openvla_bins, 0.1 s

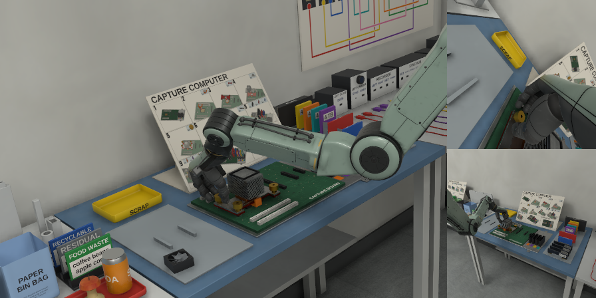R -16 119 1493, 34 79 51, -63 -21 75, 32, tips 18 31 148, 31 82 151, 8 82 149, -13 50 72. Base. Camera 1493, -11 -93 -36

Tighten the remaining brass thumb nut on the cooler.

128 128 128 126 115 123 70 128 128 128 128 128 128 128 127 128 128 128 130 128 128 128
